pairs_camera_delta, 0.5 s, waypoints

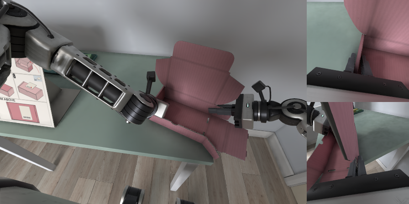R 215 26 497, -80 -1 60, 44 -70 57, 3. L 15 -2 528, 25 -8 96, 90 39 -20, 18. Base. Head 12 50. Camera 433, 0 -64 -76

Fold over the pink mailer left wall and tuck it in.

R: position x=+0 y=+0 z=+3 rotation rx=+0.1 ry=+0.1 rz=+0.1 grip=-3 | L: position x=+0 y=-6 z=-8 rotation rx=-0.1 ry=-0.2 rz=-0.4 grip=-1 | base forward=+0 left=+0 turn_left=+0.0 | head pan=+0.1 tilt=+0.0
